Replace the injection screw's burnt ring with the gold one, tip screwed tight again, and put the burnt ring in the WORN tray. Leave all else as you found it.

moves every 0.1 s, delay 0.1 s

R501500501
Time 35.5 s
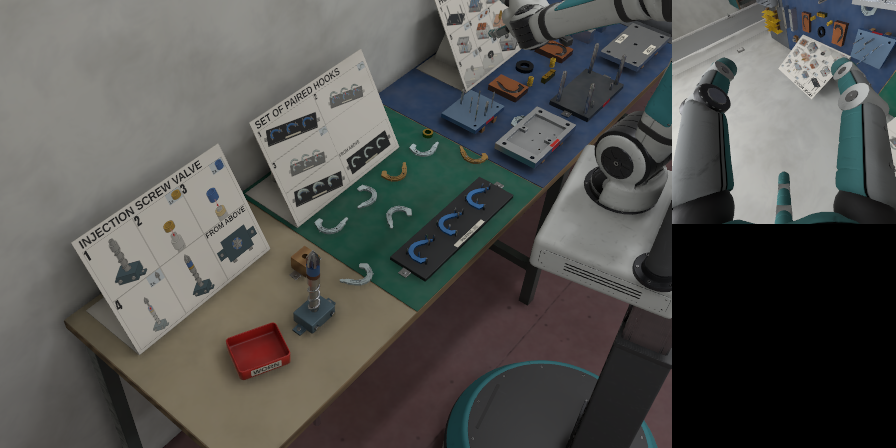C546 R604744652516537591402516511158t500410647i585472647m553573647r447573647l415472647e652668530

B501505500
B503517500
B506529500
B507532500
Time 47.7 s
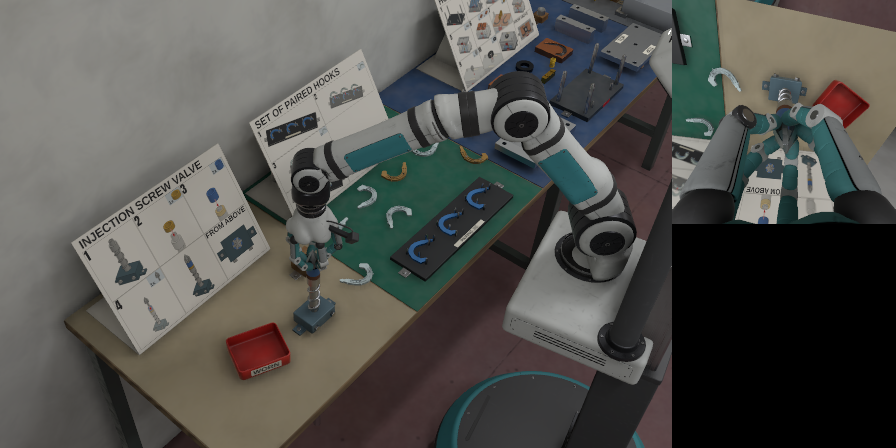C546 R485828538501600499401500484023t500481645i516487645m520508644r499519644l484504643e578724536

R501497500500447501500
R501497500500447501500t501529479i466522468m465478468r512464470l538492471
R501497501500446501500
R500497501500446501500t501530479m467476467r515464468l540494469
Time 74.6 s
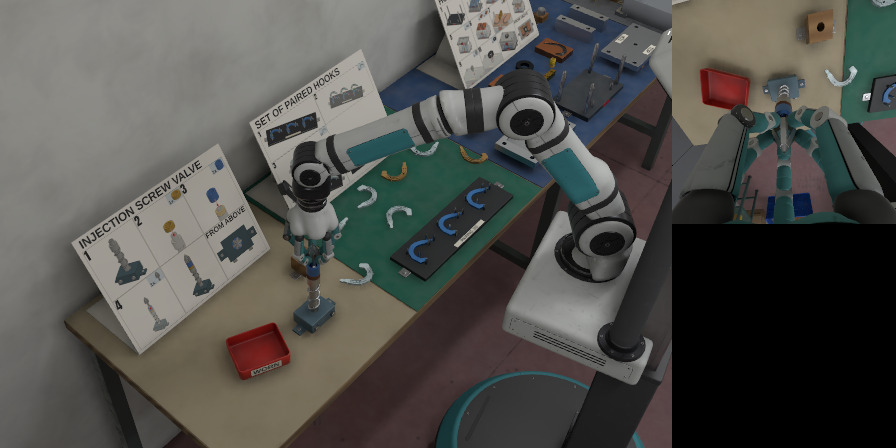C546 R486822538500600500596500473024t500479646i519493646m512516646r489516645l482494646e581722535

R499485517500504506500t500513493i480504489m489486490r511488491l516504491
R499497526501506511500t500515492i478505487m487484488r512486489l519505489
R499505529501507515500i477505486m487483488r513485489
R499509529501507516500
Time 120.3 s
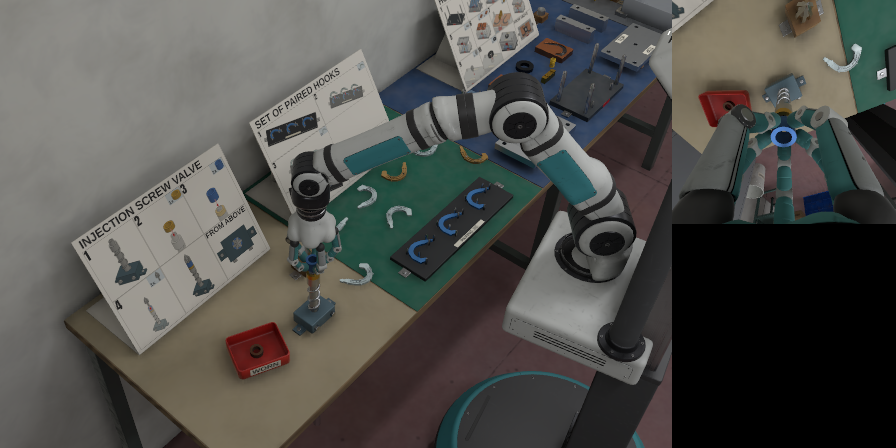C546 R485830538500600500585500447025t500480645i519493645m512516645r488517646l481493646e578724535

hold
R501501500
R501504499
R502507499
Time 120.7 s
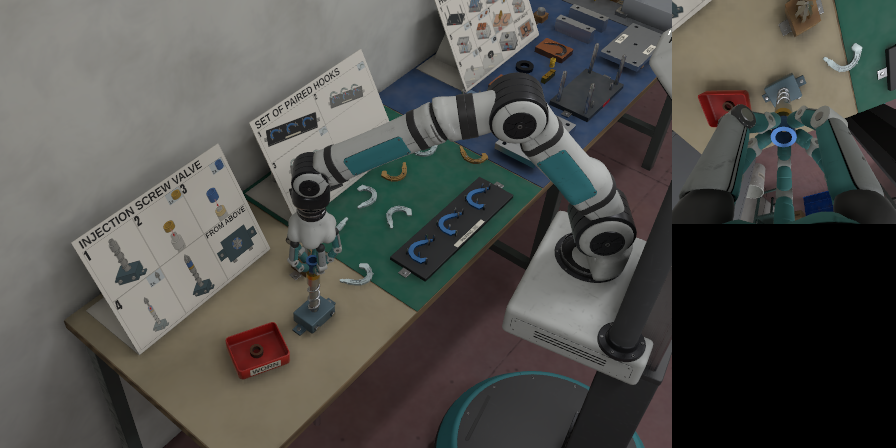C546 R485830538500600500585500447025t500480645i519493645m512516645r488517646l481493646e578724535

R502508499
R502505500
hold
hold
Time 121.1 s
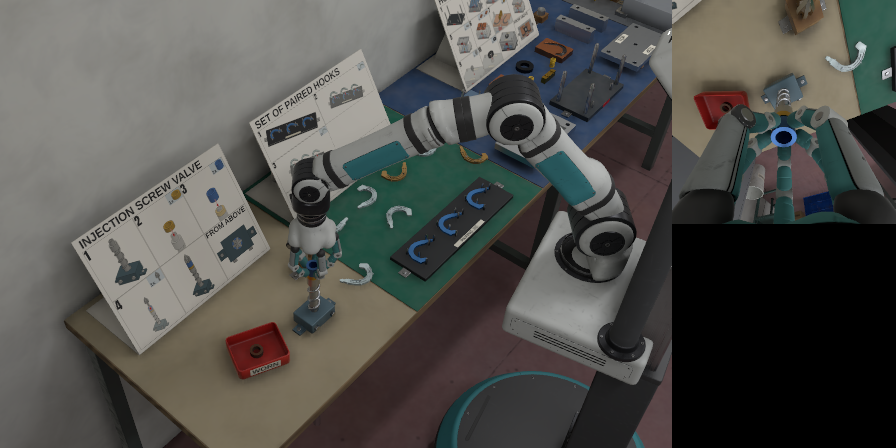C546 R486833538500600500585500447025t500480645i519493645m512516645r488517646l481493646e577725535

Rm493492495r504492496l510505494
hold
R501499500t500503499i496501499m497496498r502496498l505503498
Rt500499500i500500501m500499500r501500500l501500500
Ri501500500m501500500r500501500l500499500
Rm500501500l499500500
R501500501t500499500i501500499m500501500r499501500
Rm501501500l499500500
Rt500496500i504499500m502503500r497503500l496499500
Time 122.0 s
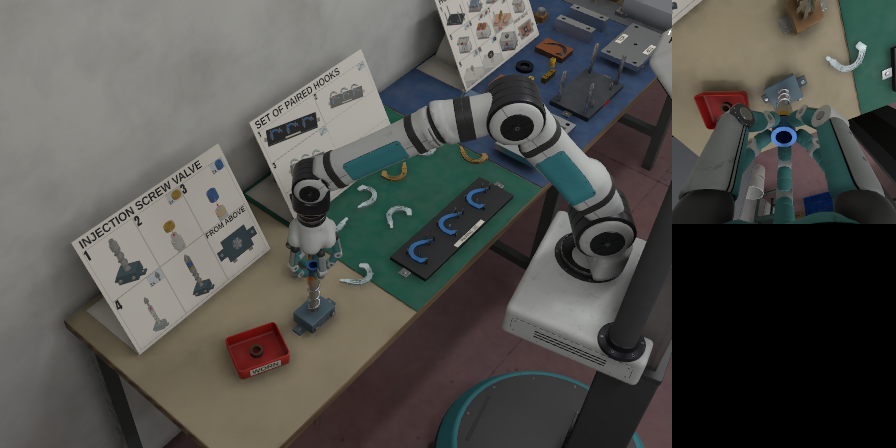C546 R485833538500600500585500447028t500478646i521493646m513517646r488519646l479493646e577725535

Rt500497500i503499500
Rm502503500
Rt500498500i502499500l498499500
R502494500i502499501m501502500r499501500l498500500
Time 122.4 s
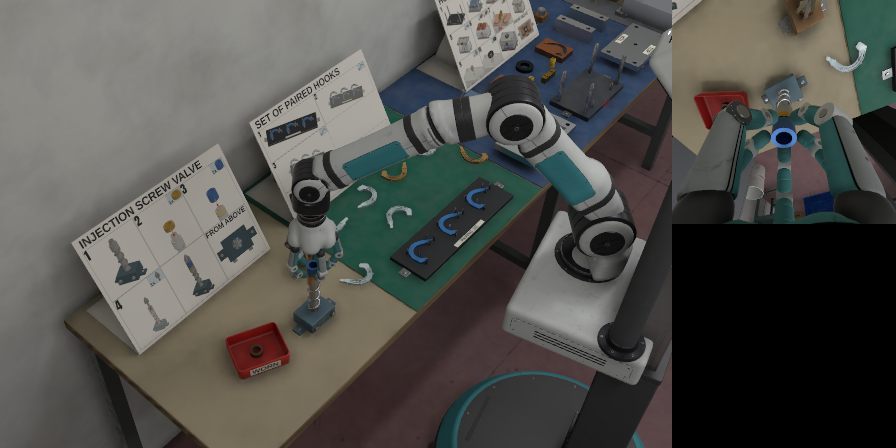C546 R485834538500600500585500447035t500475646i524492645m515520646r485521646l476492646e577725535

R502485500i502499501
R501478505500501503500t500499501l499500500
R500475514501502507500m501501500
R500479523501504512500
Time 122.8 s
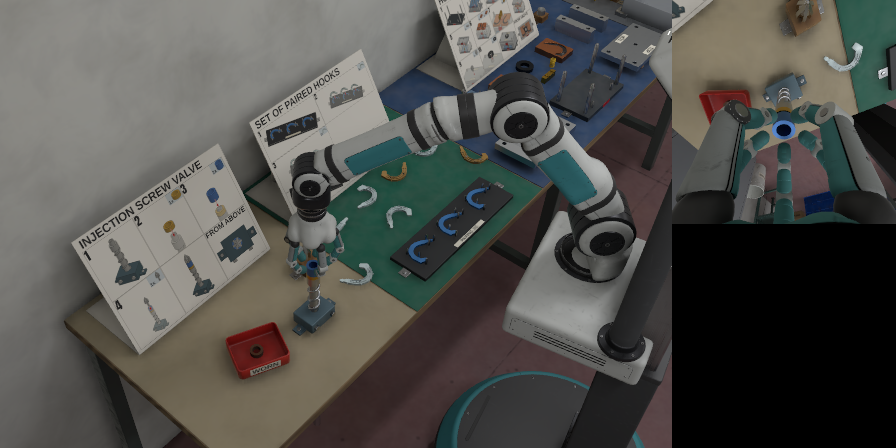C546 R485829538499600500585501447038t500473646i526491646m516522646r484522646l474492646e579723535

R499489529501505516500
R498499533502505518500i501500500
R498505534503505518500
R497512535503506516500
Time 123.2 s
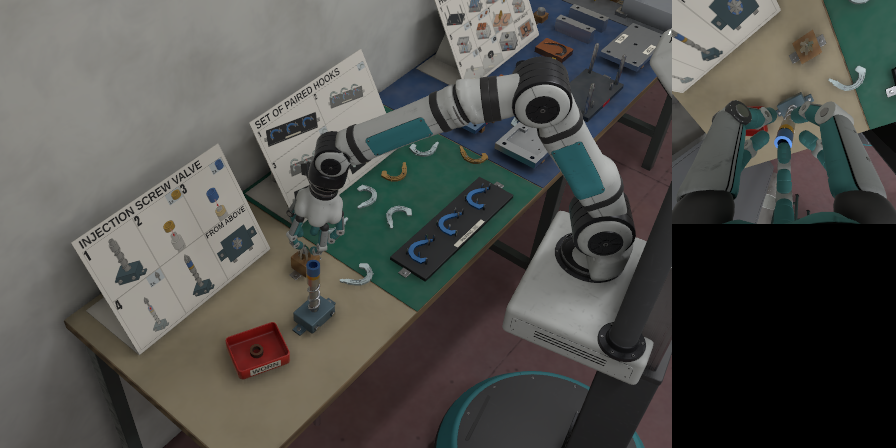C546 R484824550477597503579520442039t500473647i526491646m517522646r484522646l474492646e589717538

R496520539502507511500
R496526539501506502500
R496529534498505492500
R496530526497504485500
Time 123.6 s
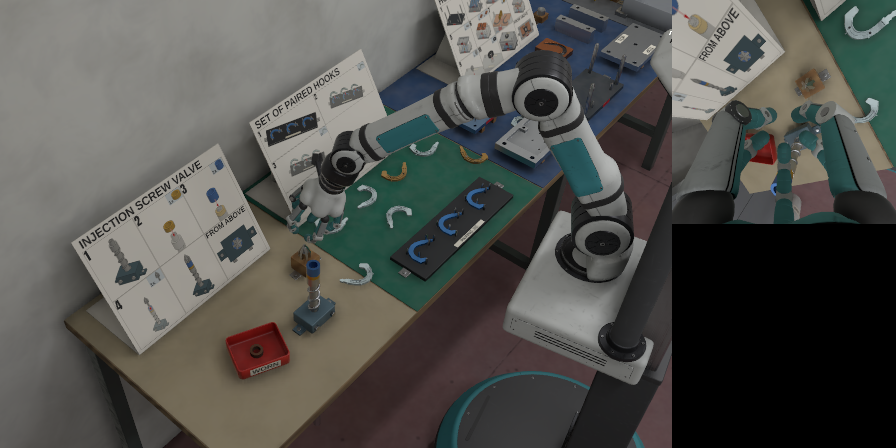C546 R481832567464593508569532436039t500473647i527491646m517522646r484522646l474492646e588718543

R497530519496502482500
R498532514496501482500
R499535510496501483500
R499536506497501487500
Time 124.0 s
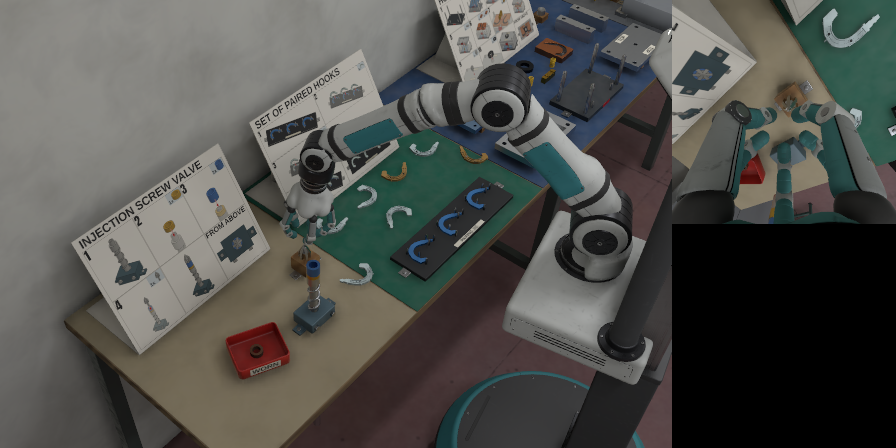C546 R480846575488599503572511432039t500473647i527491646m517522646r484522646l474492646e572731550

R500533502
R501528500499500499500
R502522500
R502515501
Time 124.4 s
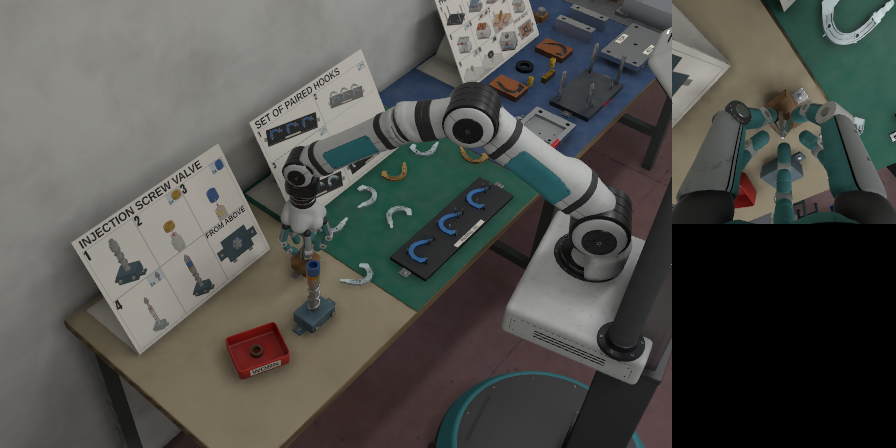C546 R480860577501600500572500431039t500473647i527491646m517522646r484522646l474492646e563743553

R501506500
R501501500
hold
hold
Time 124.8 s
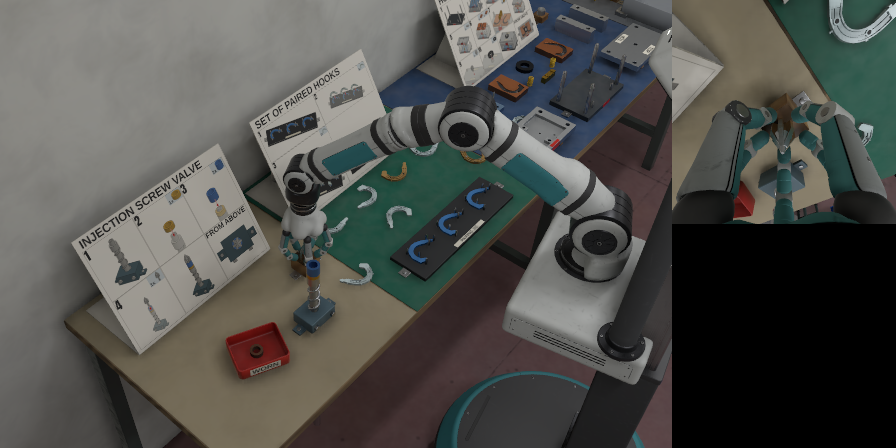C546 R480865577500600500572500431039t500473647i527491646m517522646r484522646l474492646e561745554

Rt500504499i497501500m498498500r501498500l503501500
Rt500505499i496501500m496495500r502497500l504501500
Rt500505500m497497500l504501500
Rt500504500i496501500m497497500r502497500l505501500
Rt500504500i496502500m497497500r502497500l505501500
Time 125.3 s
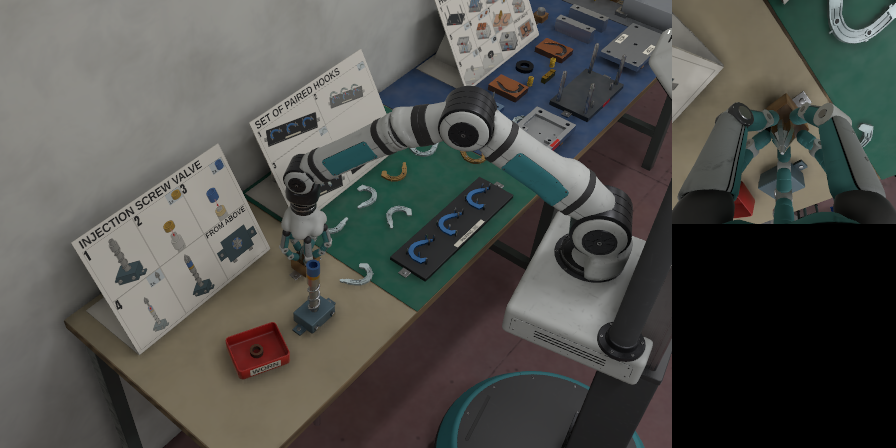C546 R480865577500600500572500431032t500477646i524492646m514519646r486520646l477492646e561745554

Rt500503500i496502500m498497500r502497500l500500499
Rt500499500i498501500m500499500r501498500l501500499
Rt500506497i492502496m495493496r505493496l510503495
Rt500511494i486504492m491488492r509488492l518506492
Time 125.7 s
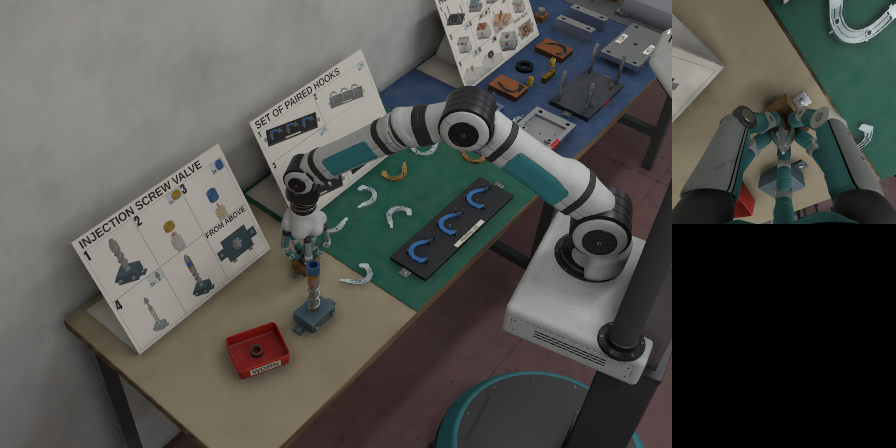C546 R480865577500600500572500431028t500479647i520494647m513517647r487518647l478493646e561745554

Rt500512494i486505491m491487491r509487491l517506491
R501494500m491488492l516505492
R501486500
R501475500501500501500i487504493
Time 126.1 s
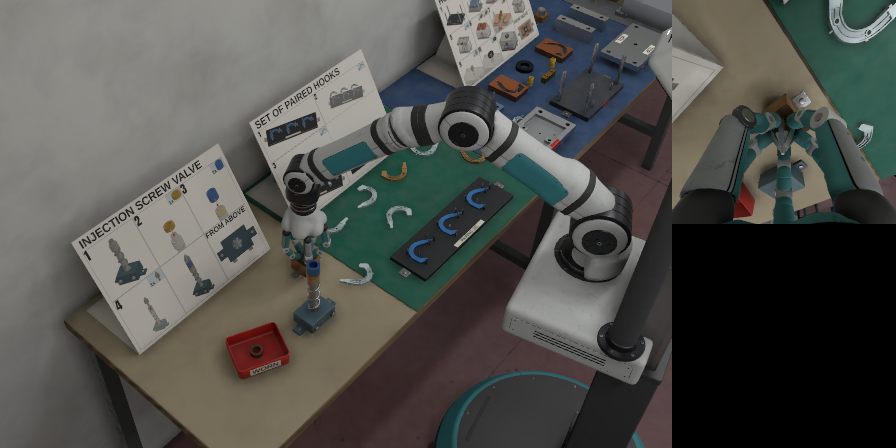C546 R480864577500600500572500431024t500480646i518494645m512516645r488517645l480494646e561745554

R502464500501499502500
R503459497502498506500t500512494i485504492m489487491r510486491l518505490
R504459493503497512500t500514492i483505490m488485489r511484489l521505488
R504463489504495516500t500516491i481506488m487484487r512483487l523506486
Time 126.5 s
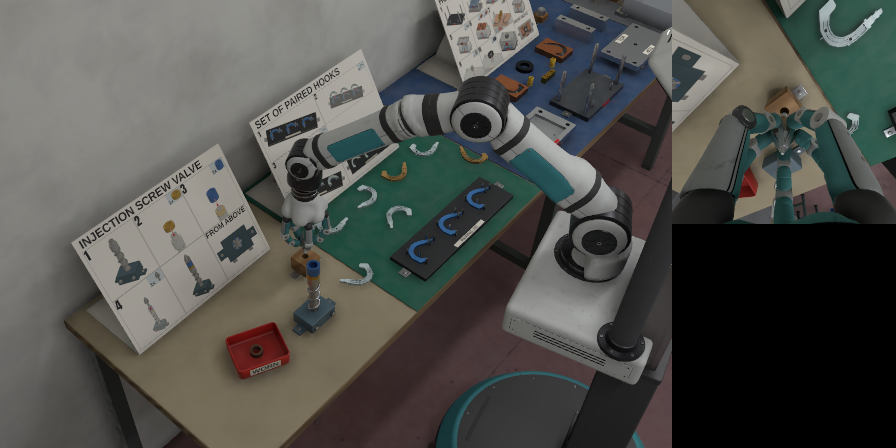C546 R480851576496600502573504432024t500480646i518494645m512516645r488517645l480494646e567736552

R505467486505494516500
R505470484505493516500m487484488r512483488
R505470481505492516500i482506489
R506469476504491511500
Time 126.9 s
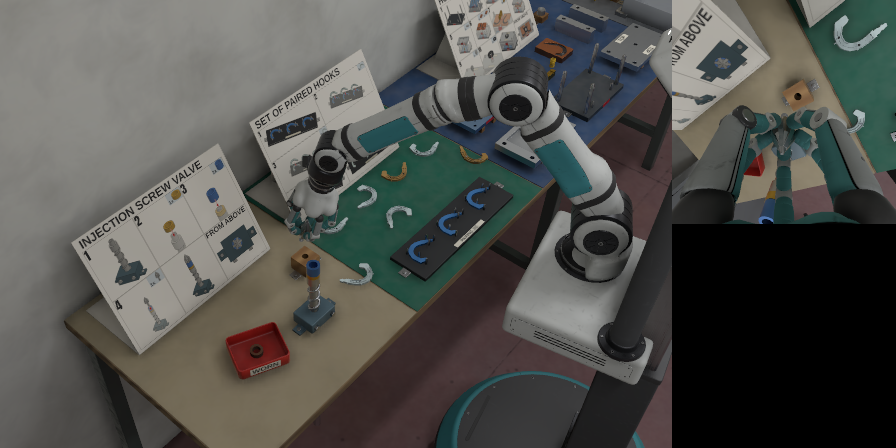C546 R480837571472596507575527440023t500481646i518494645m512515645r488516645l480494646e582722546

R507467470503489503500
R506469469501488495500
R504474472500489489500
R503479474499491485500
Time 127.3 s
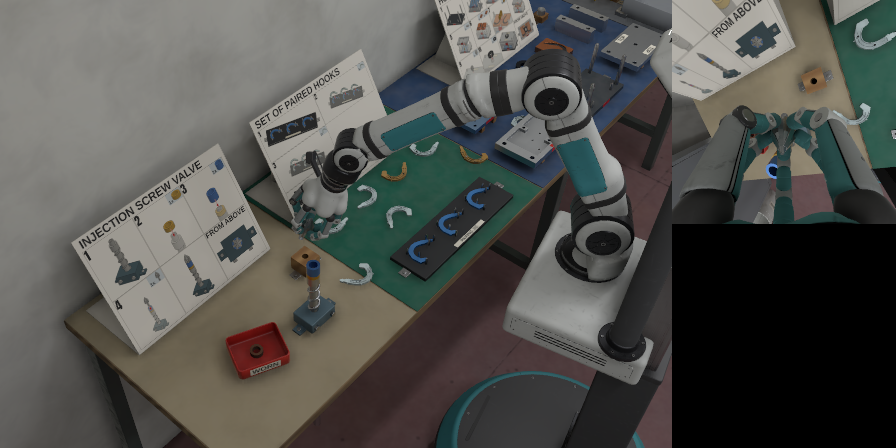C546 R483822557466594506583533455023t500481646i518494645m512515645r488516645l480494646e593715539

R503482474498491483500
R504486473498491483500
R505489472499492484500
R505496475499493487500
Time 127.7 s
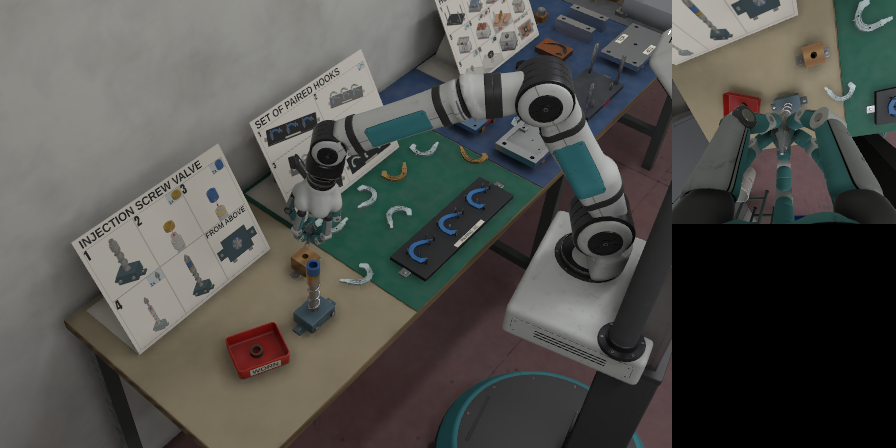C546 R484816546486599501593514465023t500480646i518494645m512515645r488516645l480493646e588718537

R503505483499495491500
R502507491499497495500
R502503497
hold
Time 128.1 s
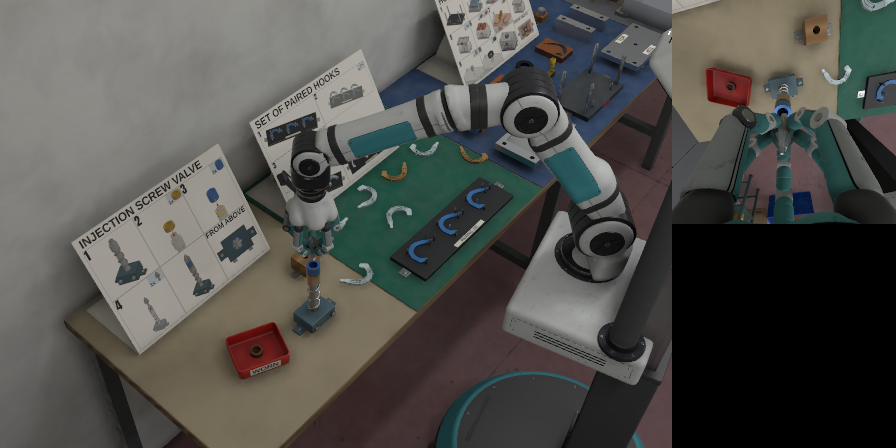C546 R485817538500600500596500473023t500480646i518494645m512515645r488516645l480493646e582721535

hold
Ri482505490m487485489l523505486
R501503500
R500509500
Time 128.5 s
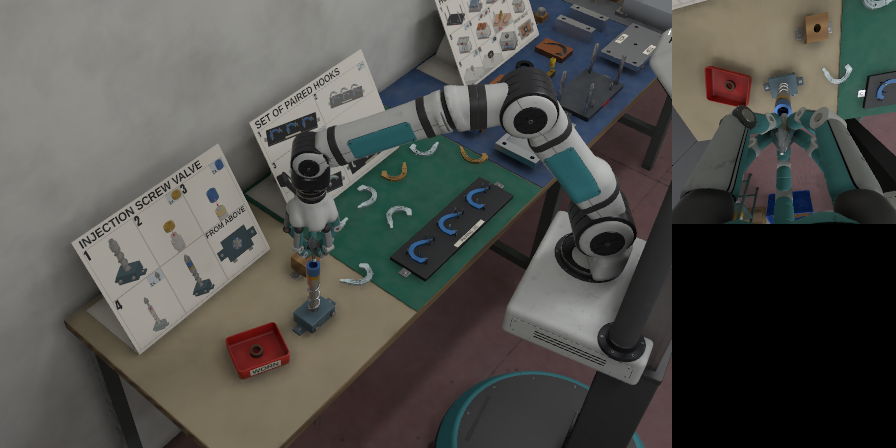C546 R486817538501600500596499473023t500480646i518494645m512515645r488516645l480493646e582721535

R500515500
R500517500
R502515500
R503512501
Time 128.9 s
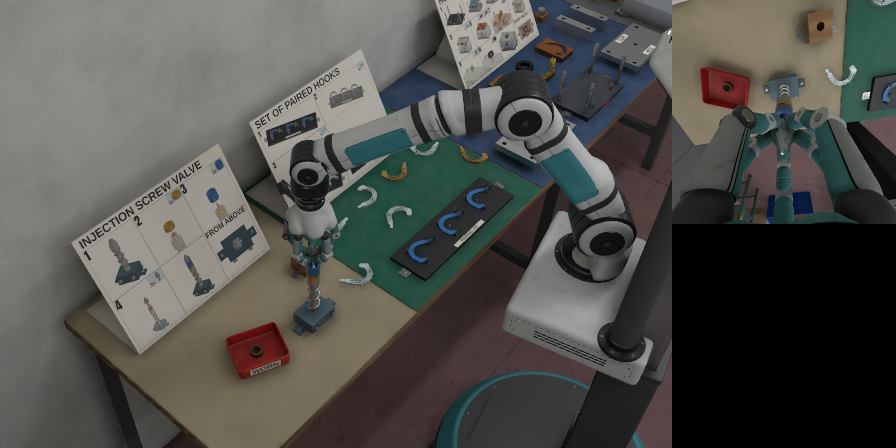C546 R485824538501600500596499473024t500480646i518494645m511516645r488516645l480493646e579723535

R503507501500503501500
R501502500500508501500
R501502500500517500500
R501502500500526499500
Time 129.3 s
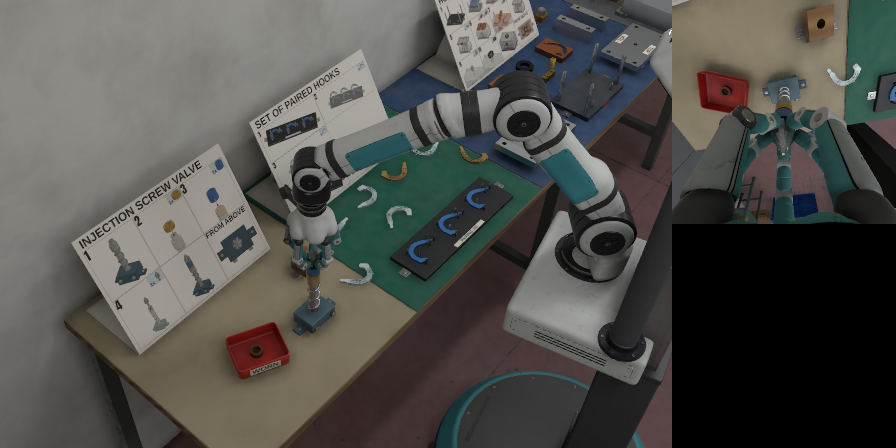C546 R485827538500600500594500465024t500481646i518494645m512516645r488517645l481494646e579723535

R501501500500536499500
R501502500500546500500
R501502500500552500500
R501501500500554500500t500516491i482504489m485485488l522504487
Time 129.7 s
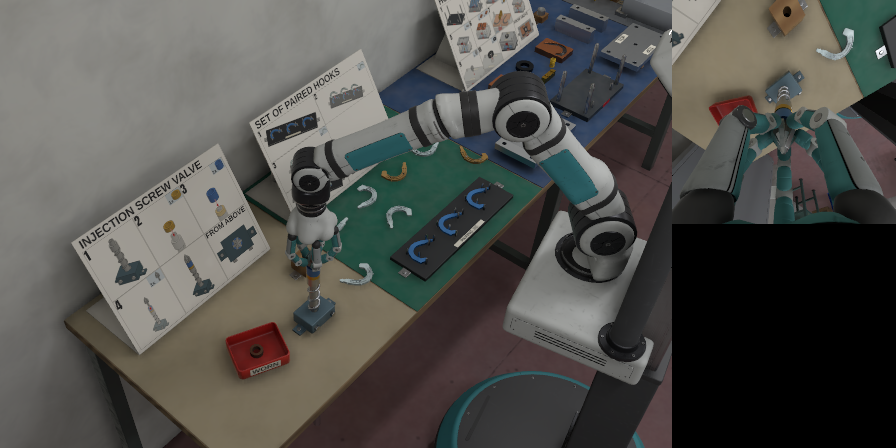C546 R485827538500600500566500425024t500481645i518494645m512516645r488517645l481494645e579723535

R501501500500554500500
R501502500500554500500
R501501501500554500500
R501501501500555499500
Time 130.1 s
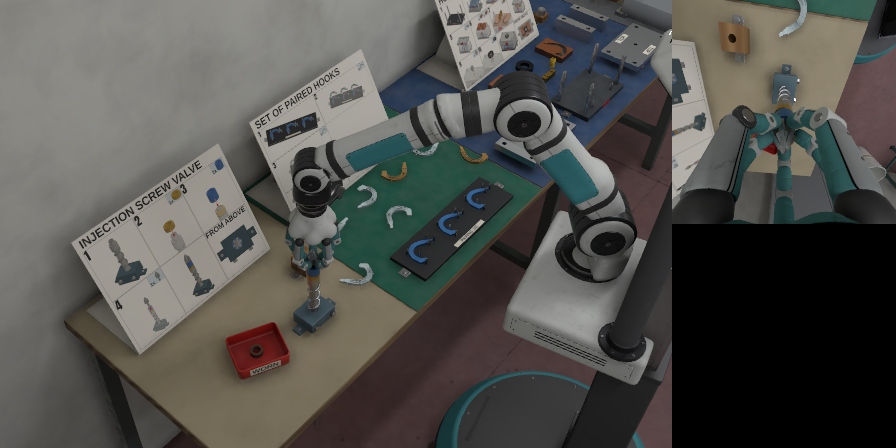C546 R486827538500600500493500400024t500481645i518494645m512516645r488517645l481494645e579723535

R501501501500555500500
R501501501500554500500
R501501501499554500500
R501501501499555500500
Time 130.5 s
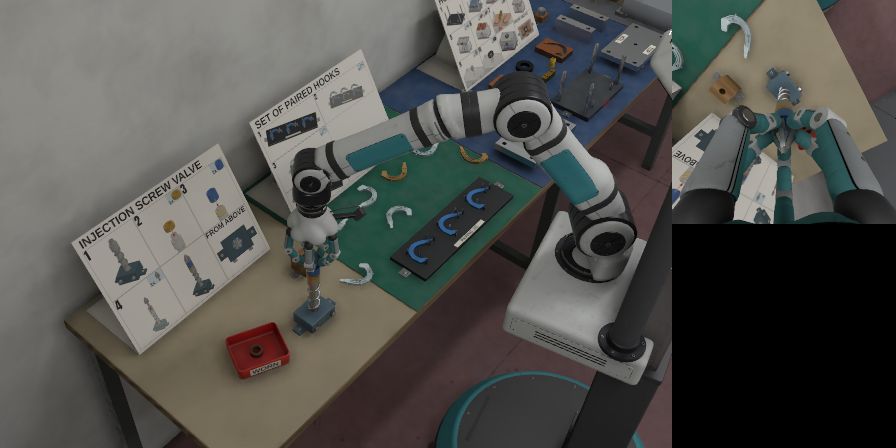C546 R486827538500600500423500436024t500481645i518494645m512516645r488517645l481494646e579723535

R501501501500554500500
R501501501500553500500
R501501501500552500500
R501501502500552500500
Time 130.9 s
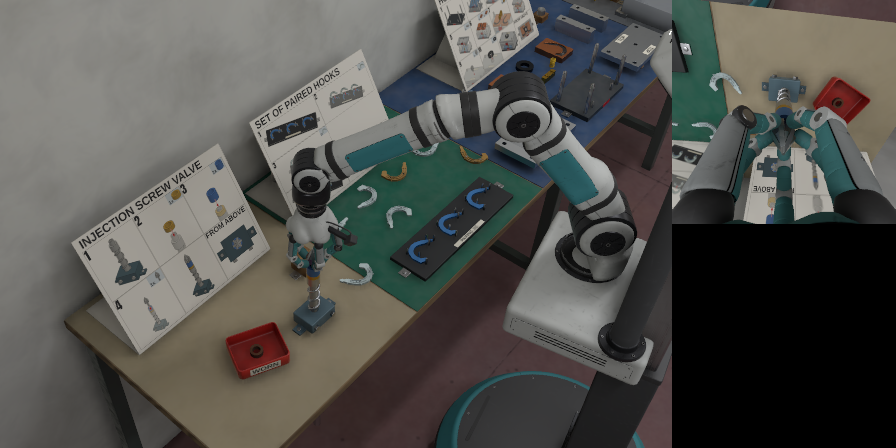C546 R485827538500600500401500511024t500481646i518494645m512516645r488516645l481494646e579723535

R501501502500552500500
R502501502500552500500
R502501501500552501500
R502501501500552501500
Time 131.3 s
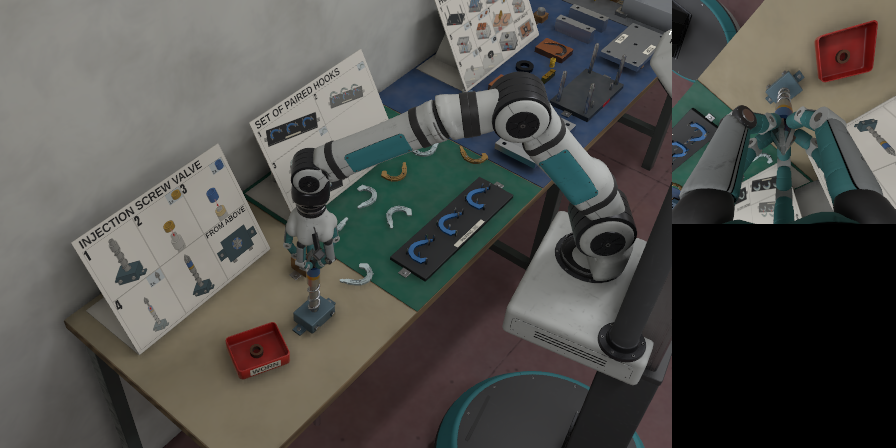C546 R485827538500600500436500577024t500481646i518494645m512516645r488516645l481493646e579724535

R502501501500551500500
R502501501500551500500i483505490l523503487
R502501501500552500500
R502501501500553500500
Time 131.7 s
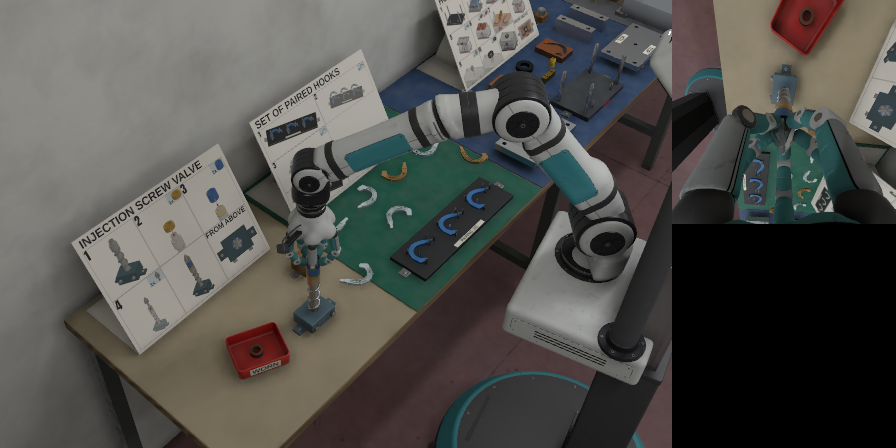C546 R485827538500600500516500599024t500481646i518494645m512516645r488516645l481493646e579723535

R502501501500554500500
R502501501500555500500
R502501501500553500500
R502501501500544500500
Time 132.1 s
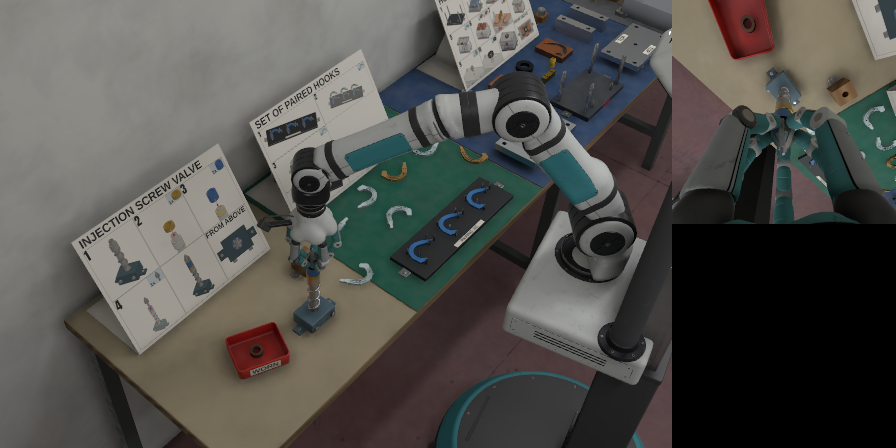C546 R485827538500600500576500565024t500481646i518494645m512516645r488516645l481493646e579723535

R502501500501532500500
R502501500501517500500
R502501500500506500500
hold
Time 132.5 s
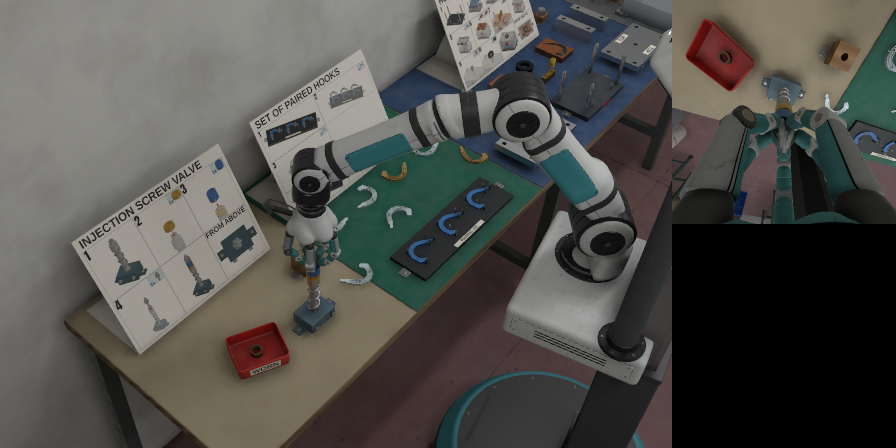C546 R485827538500600500597500523024t500481645i518494645m512516645r488516645l481493646e579723535

hold
R501499500
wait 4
Rt500517490i483504491m485485488
hold
hold
R502500500500498500500t500512493i488502494m489489492r509488492l516503492
R502501500500496500500t500504498i496501498m497497498r503496498l505501498
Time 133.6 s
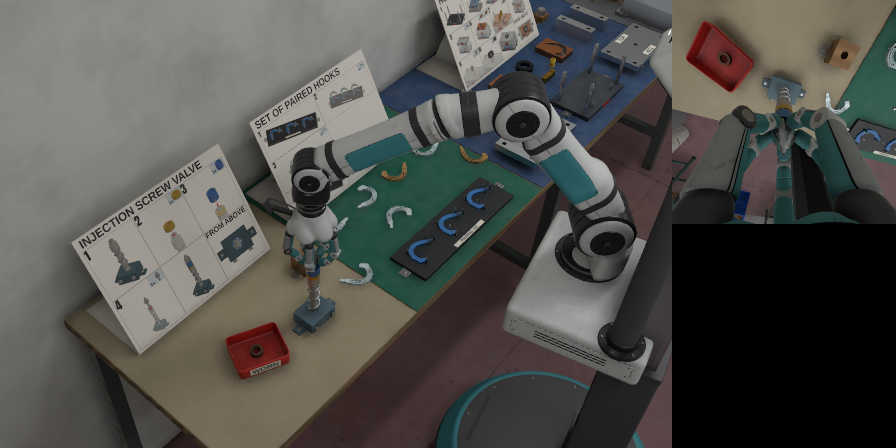C546 R485827538500600500598500522024t500481645i518494645m512516645r488516645l481493646e579723535

R502502500500493500500t500499500i501500500m501500500r500501500l499500500
R502502500500489500500
R502502500500486499500t500499500m500501500r500501500
R502501501500481500500i500499500m500501500r500501500l499500500
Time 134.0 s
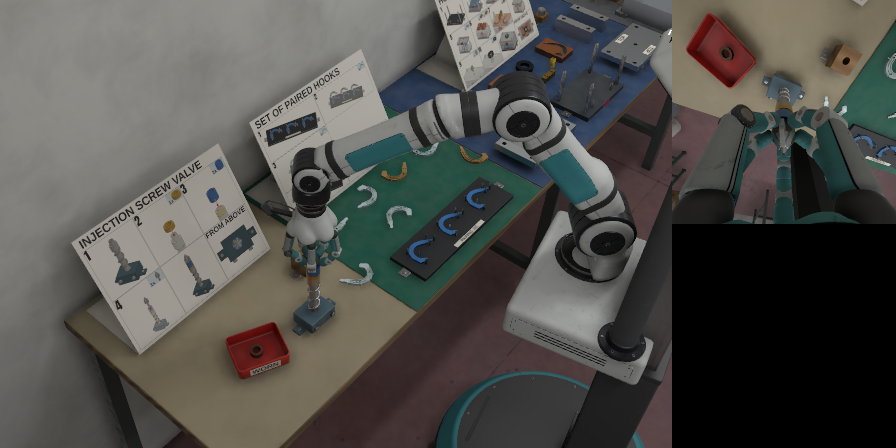C546 R485827538500600500595500532027t500479646i520494646m513517646r487518645l479493646e579723535

R502500501500467500500t500497500i503498500m502503500r498503500l497499500
R502499501500455500500t500492500i507497500m504506500r496506500l493498500
R502499500500449500500t500491500i509496500l493498500
R502498500500448500500t500495501i506498501m503504501r497503501
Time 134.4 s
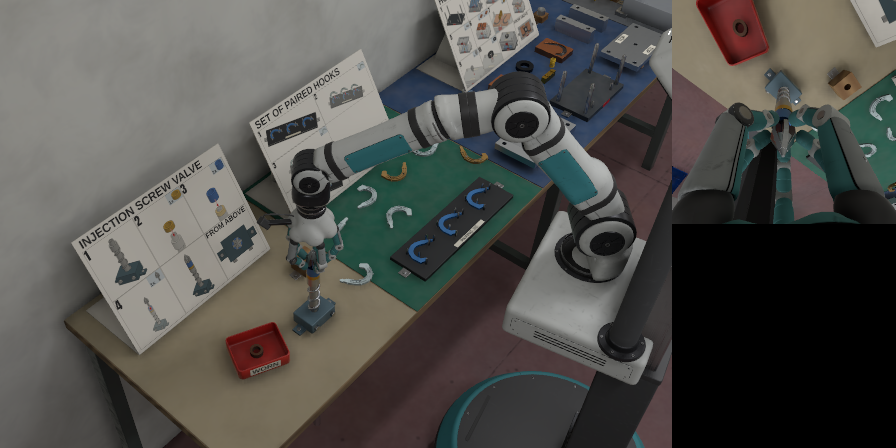C546 R485828538500600500570500571034t500475646i523493646m514520646r485520645l476492646e579724535

R501498500500448500500r499501501
R501499501500448500500r500501501
R501499501500448500500
R502499501499448500500
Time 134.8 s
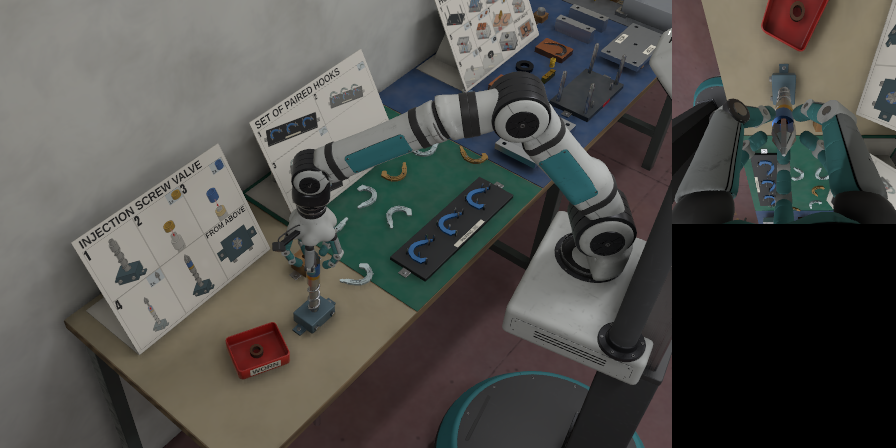C546 R485828538500600500500500600043t500470647i529491647m517524647r482524646l471490646e579723535

R502499500499448500500
R501499500500448500500
R501499500500448500500
R501499500500448500500
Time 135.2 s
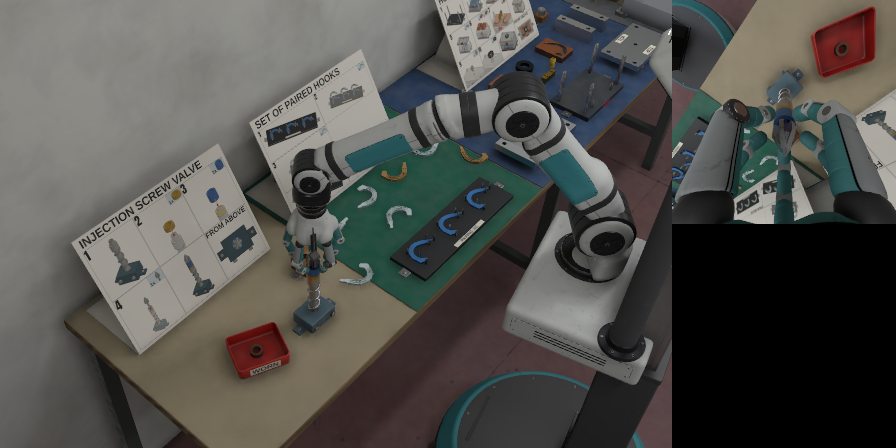C546 R485828538500600500430500571043t500470647i529491647m517524647r483524647l471490646e579723535

R502499501500449500500
R502499501500448500500
R501498501500448500500
R501498500500448500500
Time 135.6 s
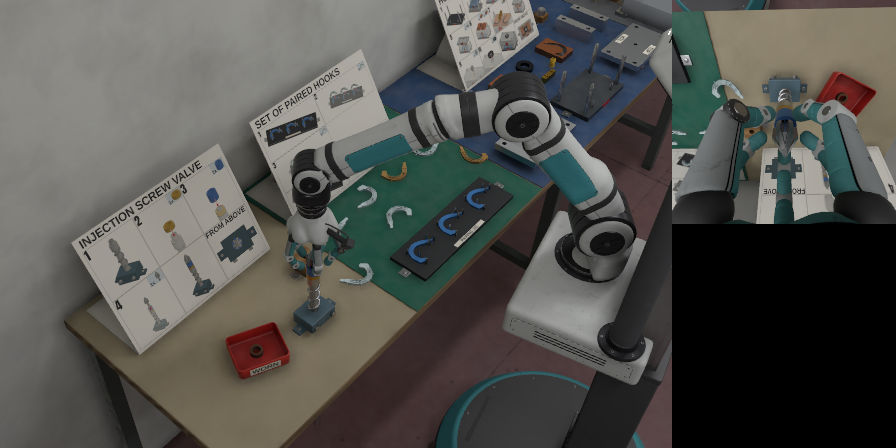C546 R486828538500600500400500491043t500470647i529491647m517524647r483524647l471490646e579723535

R501499500500448500500
R502499500500448500500
R502499500500448500500
R501499500500448500500
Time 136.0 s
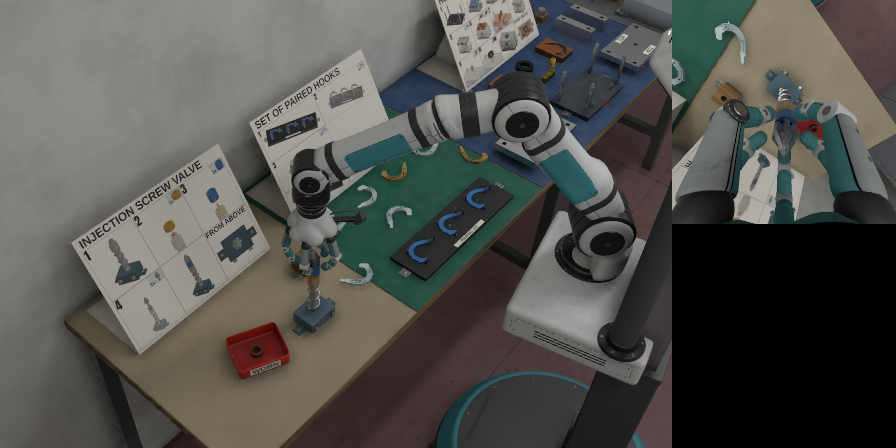C546 R485828538500600500428500430043t500470647i529491647m517524647r483524647l471490646e579723535

R501499500500448500500
R501499501500449500500
R502499501500449500500
R502499500500448500500
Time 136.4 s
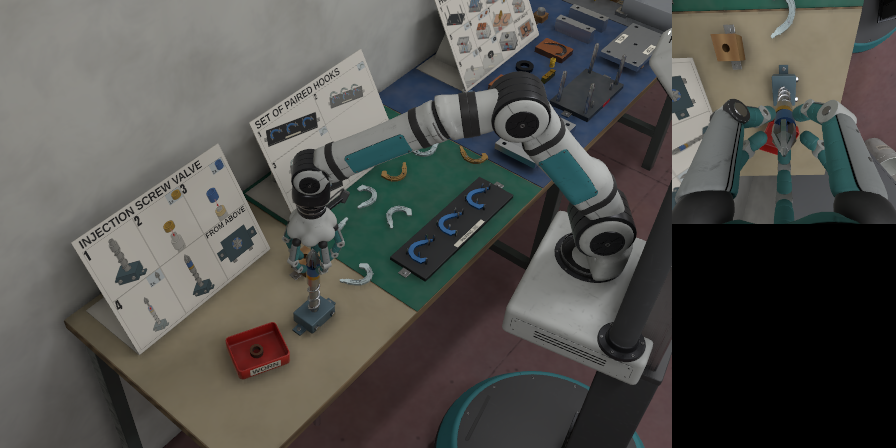C546 R485828538500600500507500400043t500470647i529491647m517524647r483524647l471490646e579724535

R502499500500448500500
R501499500500448500500
R501499501499448500500
R501498501499455500500
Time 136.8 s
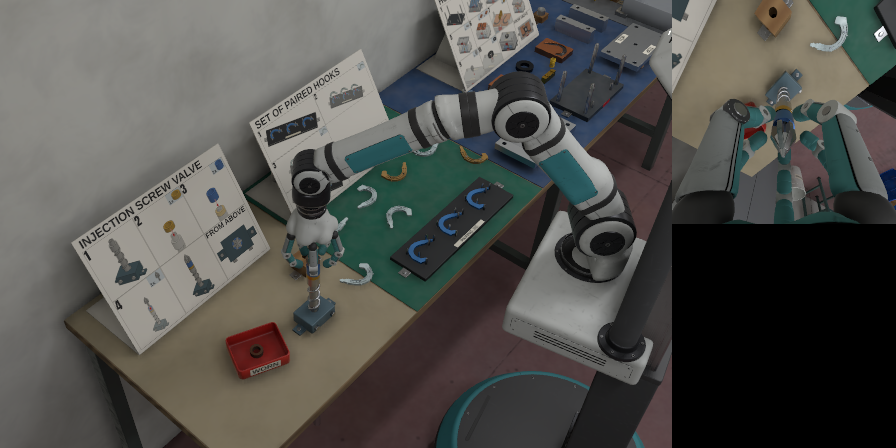C546 R485828538500600500569500427043t500470647i529491647m517524647r483524647l471490646e579724535

R502498501500465500500
R502499500500479500500
R502499500500492500500
hold
